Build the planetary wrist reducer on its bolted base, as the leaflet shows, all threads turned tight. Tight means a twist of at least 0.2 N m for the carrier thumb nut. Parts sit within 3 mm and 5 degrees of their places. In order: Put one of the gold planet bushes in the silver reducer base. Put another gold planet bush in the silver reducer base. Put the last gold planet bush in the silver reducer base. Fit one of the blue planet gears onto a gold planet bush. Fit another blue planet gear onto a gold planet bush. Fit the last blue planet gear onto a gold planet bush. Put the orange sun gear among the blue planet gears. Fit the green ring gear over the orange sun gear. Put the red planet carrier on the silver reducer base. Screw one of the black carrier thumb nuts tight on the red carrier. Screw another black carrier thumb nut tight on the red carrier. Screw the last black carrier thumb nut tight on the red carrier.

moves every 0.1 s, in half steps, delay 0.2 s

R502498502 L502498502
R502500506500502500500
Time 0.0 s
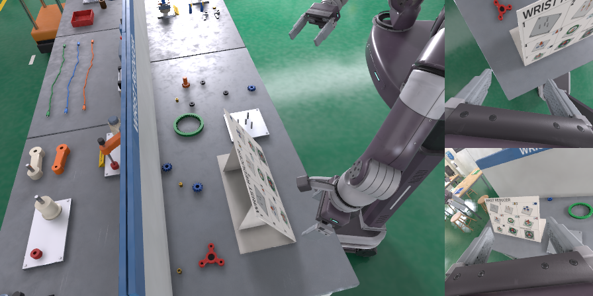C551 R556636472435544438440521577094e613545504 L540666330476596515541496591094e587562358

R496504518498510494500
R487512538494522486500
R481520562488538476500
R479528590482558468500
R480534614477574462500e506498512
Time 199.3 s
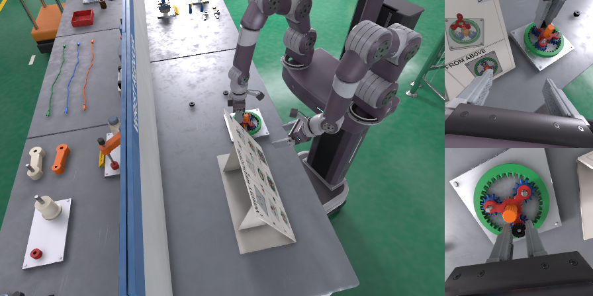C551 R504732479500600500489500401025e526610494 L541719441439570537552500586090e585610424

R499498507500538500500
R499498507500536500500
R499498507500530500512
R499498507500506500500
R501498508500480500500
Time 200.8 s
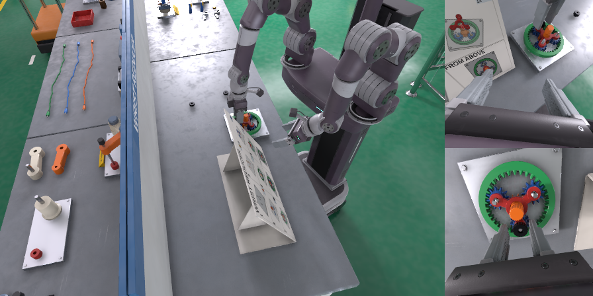C551 R504732480500600500531500405037e526610495 L541719441439571537552500586090e585610424

R502498501500480500500
R502498501500562500500
R502500501500602500500
R502498501498610499500
R500498503497610500492
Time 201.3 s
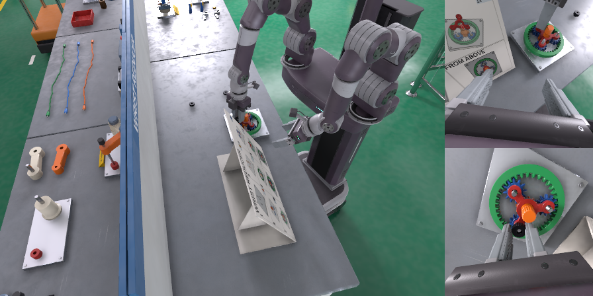C551 R504732480500600500564500423025e526610495 L541719441439571537552500586090e585610424

R500498503498610499500
R499498504498610499500
R499498504499600502512
R499498507499550502500
R501498506500494500500
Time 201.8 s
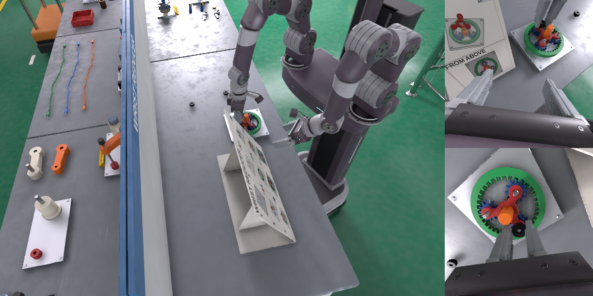C551 R504732479501600500468500405025e526610495 L541719441439570537552500586090e585610424

R502500501500468500500
R501500498502464501500
R502498501502464501500
R502498501500458500500
R502498501500434500500
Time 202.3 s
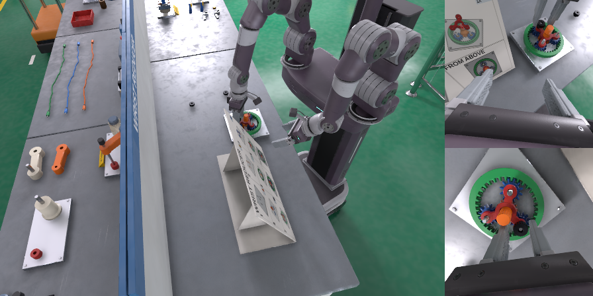C551 R504732480500600500463500407037e526610495 L541719441439571537552500586090e585610424

R502498501502406501500
R502498501500392503500
R502498501500392500500
R502498501502390501500
R502498501502406501483
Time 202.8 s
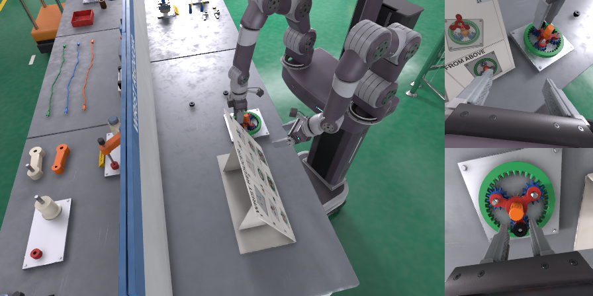C551 R504732480500600500531500405037e526610495 L541719441439571537552500586090e585610424

R502500501500480500500
R500498500498562499500
R500498500498602499500
R500498500498612499500
R499498502498612499490
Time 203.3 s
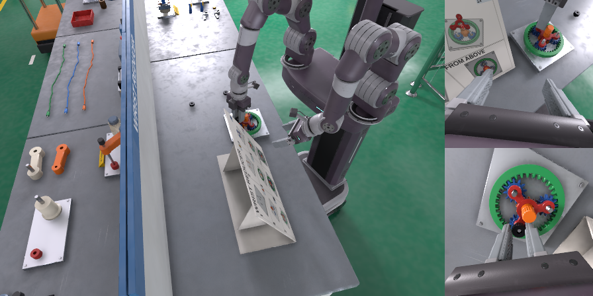C551 R504732480500600500564500423026e526610495 L541719441439570537552500586090e585610424

R500498503497610500500
R499498504497612500500
R499498504497602500511
R499498507500552500500
R499498504499498502500
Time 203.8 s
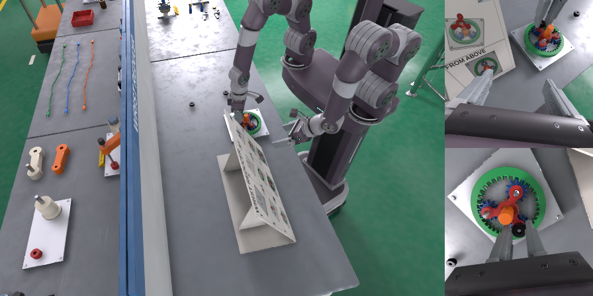C551 R504732479500600500469500405025e526610494 L541719441439570537552500586090e585610424

R500500500499470502500
R503500500500464500500
R503498500500462500500
R502498501500458500500
R500498503502434501500
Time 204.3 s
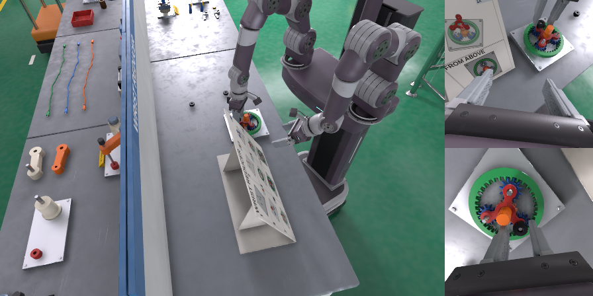C551 R504732480500600500463500407036e526610495 L541719441439571537552500586090e585610424

R502498501502406501500
R503498500502394501500
R502498501502392501500
R502498501500398500500
R502498501500412500500
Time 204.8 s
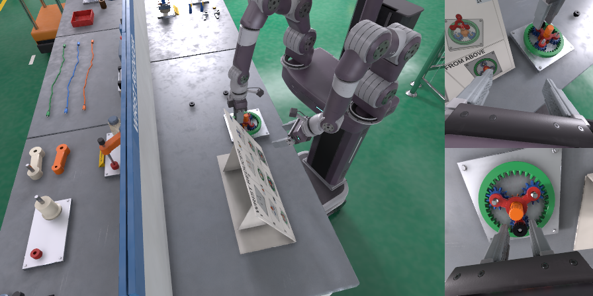C551 R504732480500600500531500405036e526610495 L541719441439571537552500586090e585610424

R502500501500446500500
hold
R502498501
hold
R502498501500506500484
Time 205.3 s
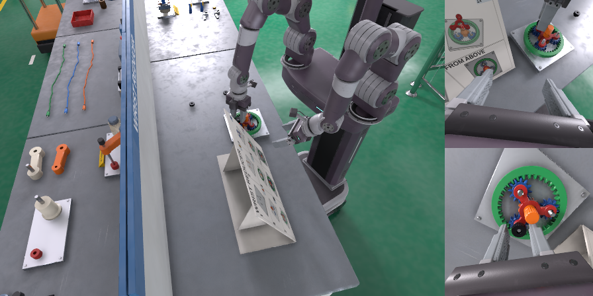C551 R504732480500600500581499441036e525610495 L541719441439571537552500586090e585610424

R502498501500542500500
R502498501500582500500
R502498501500602500492
R502498501500606500500
R500498503497604500500
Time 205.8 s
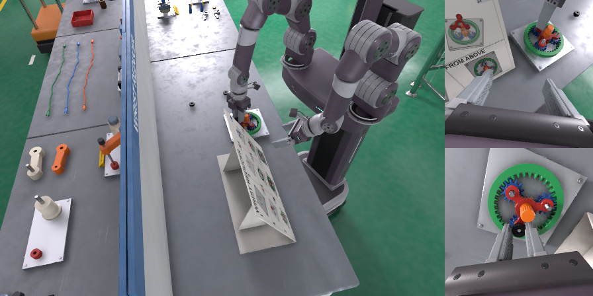C551 R504732479500600500559500419025e526610495 L541719441439570537552500586090e585610424

R499498504497604500500
R499498504498606499500
R499498504500598500512
R499498507500548500500
R501498506500494500500
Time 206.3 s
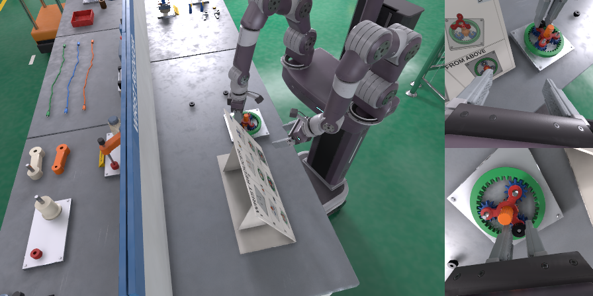C551 R504732479500600500467500406025e526610495 L541719441439570537552500586090e585610424

R502500501500468500500
R501500498502462501500
R502498501500462503500
R502498501499458502500
R502498501500434500500
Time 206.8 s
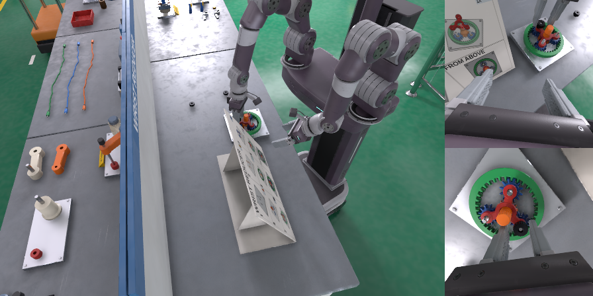C551 R504733480500600500463500407037e525610495 L541719441439571537552500586090e585610424

R502498501502408501500
R502498501502394501500
R502498501502390501500
R502498501502390501500
R502498501502406501483
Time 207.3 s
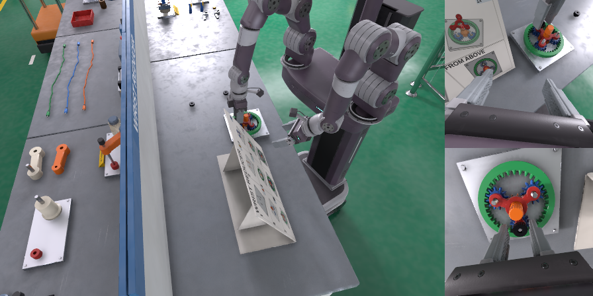C551 R504732480500600500531500405037e526610495 L541719441439571537552500586090e585610424

R502498501500480500500
R502498501498562499500
R502498501498602499500
R502498501498610499500
R500498503498612499490
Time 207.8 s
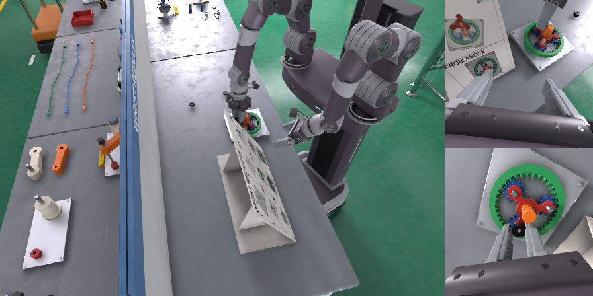C551 R504732480500600500564500423026e526610495 L541719441439570537552500586090e585610424

R500498503498612499500
R499498504498612499500
R499498504497602500511
R499498507499552502500
R499498507499496502500
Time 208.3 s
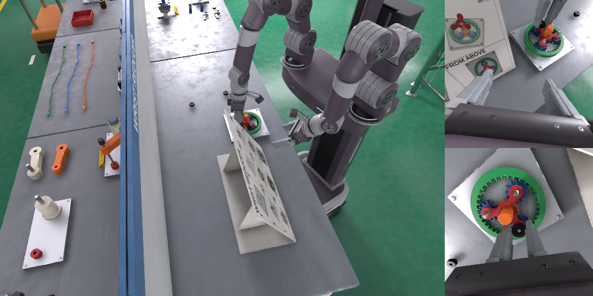C551 R504732479500600500469500405025e526610494 L541719441439570537552500586090e585610424

R500498503500470500500
R502500501500464500500
R501500498500464500500
R503498500500458500500
R502498501502434501500
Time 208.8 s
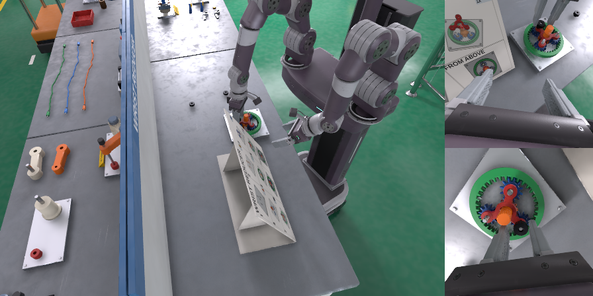C551 R504732480500600500464500407036e526610495 L541719441439571537552500586090e585610424

R502498501500408503500
R502498501499394502500
R502498501502392501500
R502498501502390501500
R502498501502406501484
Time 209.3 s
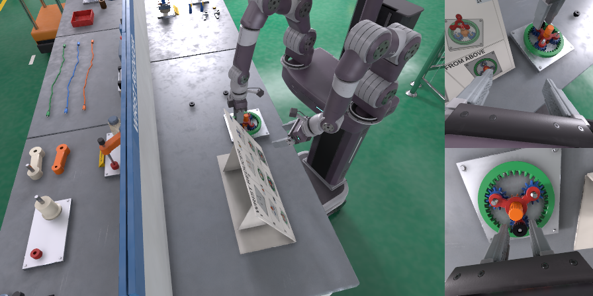C551 R504732480500600499531499405036e526610495 L541719441439571537552500586090e585610424

R502498501500482500500
R502498501500560500500
R500498500498602499492
R500498500498610499500
R499498502498610499500
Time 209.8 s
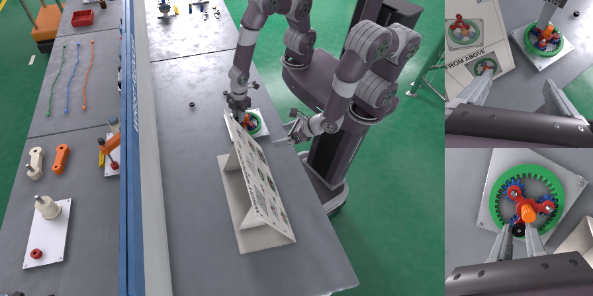C551 R504732480500600500564500423025e526610495 L541719441439571537552500586090e585610424

R500498503498606499500
R499498504497580500500
R499498504499552502500
R499498507500540500500
R499498507500538500500
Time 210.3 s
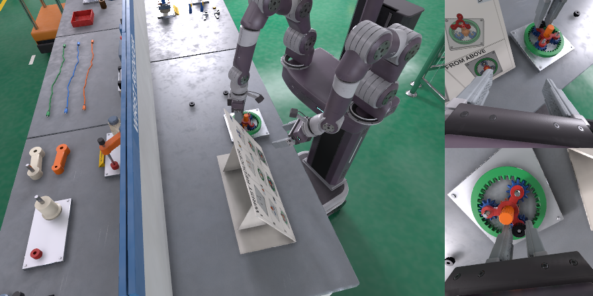C551 R504732479500600500477500403025e526610495 L541719441439570537552500586090e585610424

R499498507500538500500
R499498507500532500512
R499498507500506500500
R501498508502480501500
R502498504500466503500
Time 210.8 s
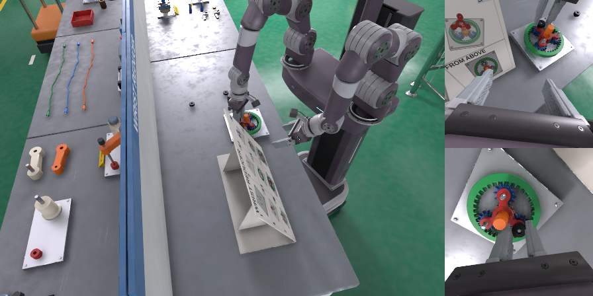C551 R504732479500600499446500416030e526610495 L541719441439570537552500586090e585610424

R503498500500462500500
R501498498500464500500
R500500500502460501500
R502500501502434501500
R502498501500406500500
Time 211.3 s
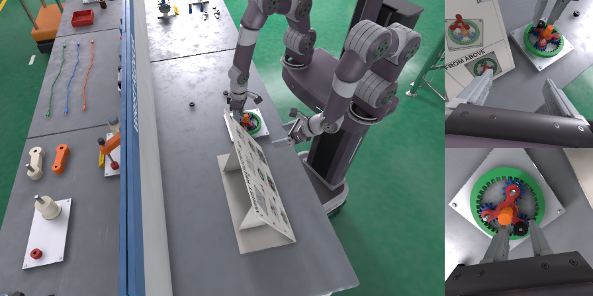C551 R504732480500600500470500405037e526610495 L541719441439571537552500586090e585610424

R502498501500394500500
R502498501502392501500
R502498501502390501500
R502498501502406501483
R502498501499482502500
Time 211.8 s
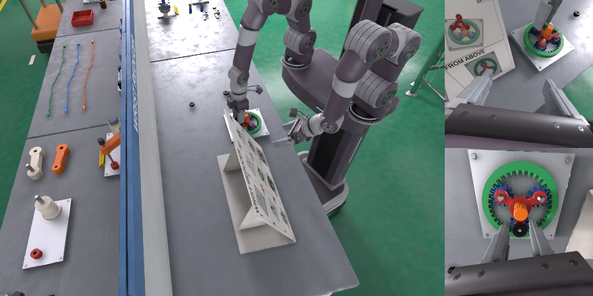C551 R504732480500600500549500413037e526610495 L541719441439571537552500586090e585610424

R502498501498562499500
R502498501498602499500
R502498501500608500492
R500498503498610499500
R500498503498606499500
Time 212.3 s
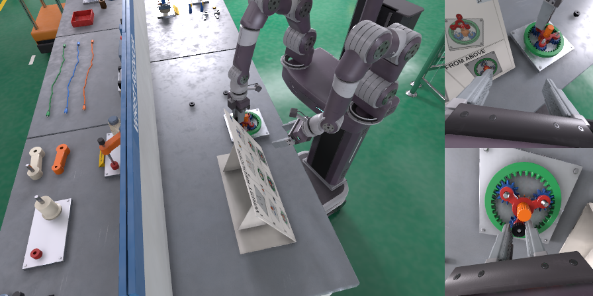C551 R504732479500600500547500412025e526610495 L541719441439570537552500586090e585610424

R499498504500580500500
R501498506499554502500
R501498506499540502500
R499498507500536500500
R499498507500536500500
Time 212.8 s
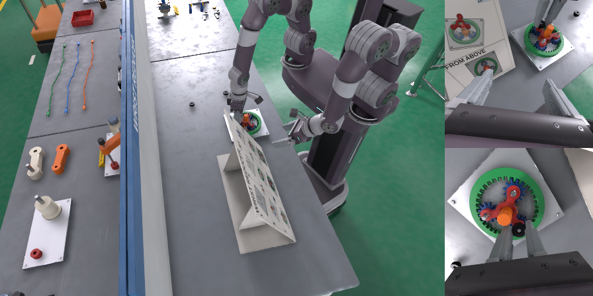C551 R504732479500600500469500405025e526610495 L541719441439570537552500586090e585610424

R499498507500532500512
R501498508500506500500
R502498507502480501500
R502498501500466503500
R501498498500464500500
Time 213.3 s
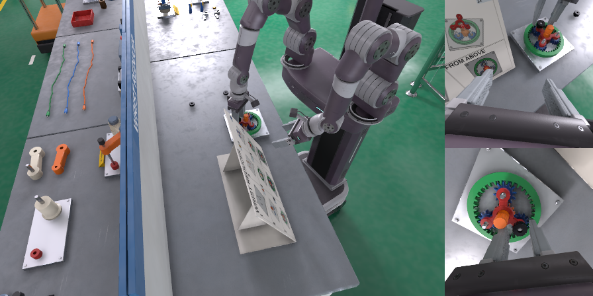C551 R504732480501600499447500415037e526610495 L541719441439571537552500586090e585610424

R500498500500464500500
R500498500502458501500
R502498501502434501500
R502498501500408500500
R502500501500394500500
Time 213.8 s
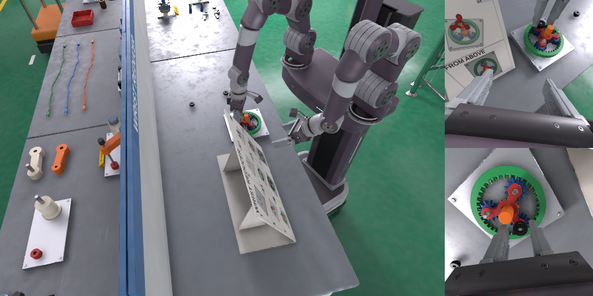C551 R504732480500600500478500402037e526610495 L541719441439571537552500586090e585610424

R502500501502392501500
R502498501502398501500
R502498501502412501500
R502498501500446500500
hold
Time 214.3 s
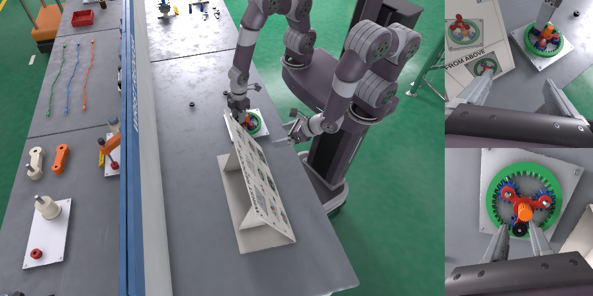C551 R504732480500600500564500423037e526610495 L541719441439571537552500586090e585610424

hold
hold
R502498501499544502483
R502498501499586502500
R502498501498604499500
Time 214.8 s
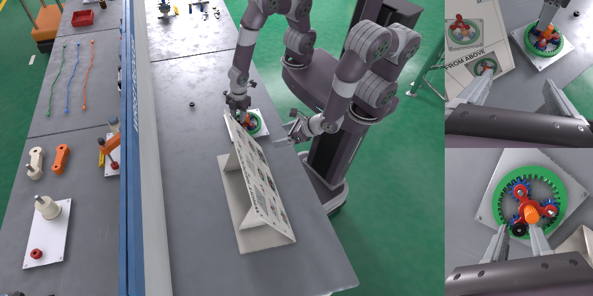C551 R504732480500600500581500441037e526610495 L541719441439571537552500586090e585610424

R502498501498606499500
R500498503498606499500
R500498503498600499490
R499498504498576499500
R501498506499550502500
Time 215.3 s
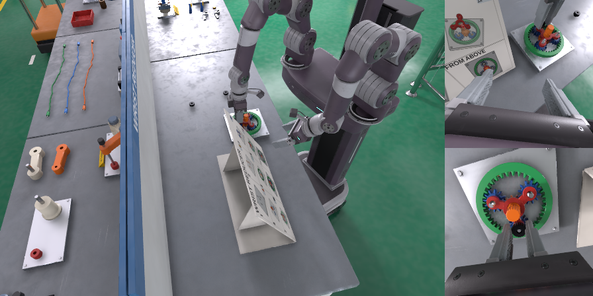C551 R504732479500600500505500400026e526610495 L541719441439570537552500586090e585610424

R501498506499538502500
R499498507499534502500
R499498507498534499500
R499498507500530500511
R501498508499506502500
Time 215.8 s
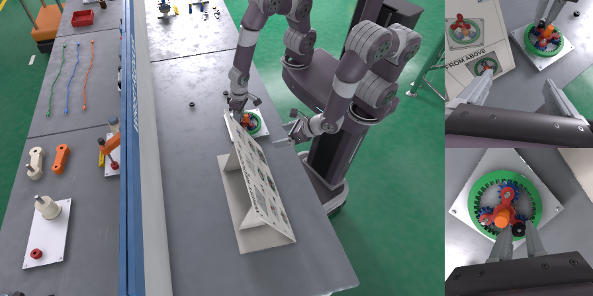C551 R504732479500600500456500410025e526610495 L541719441439570537552500586090e585610424

R501500506500478503500
R500500500502466501500
R501498498500464500500
R503498500500462500500
R502498501502458501500
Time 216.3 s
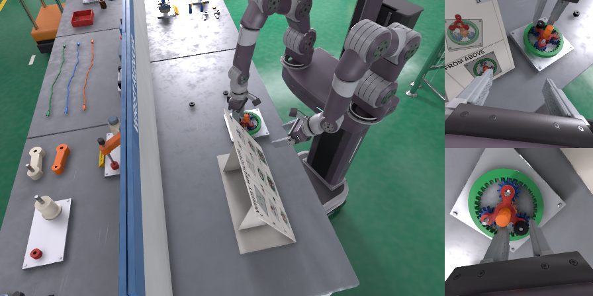C551 R504733480500600500457500410036e526610495 L541719441439571537552500586090e585610424

R502498501502434501500
R502498501500408500500
R502498501500394500500
R502498501502392501500
R502498501502390501500
